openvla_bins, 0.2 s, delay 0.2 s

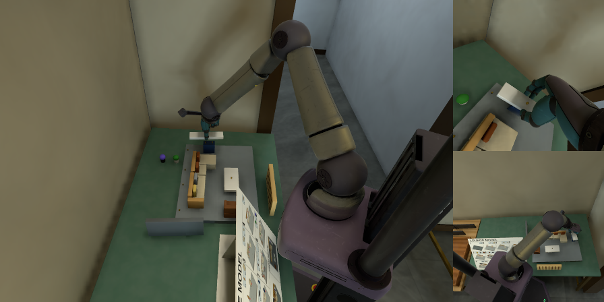R -84 -71 1197, -5 73 68, -8 -68 73, 31, tips 15 25 124, 24 71 125, 6 71 125, -10 43 56, -22 42 51. Base. Camera 889, 4 -73 -68

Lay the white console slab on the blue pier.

128 131 131 128 129 128 42 128 128 128 128 128 128 128 128 128 128 128 128 128 128 128 128 128 128
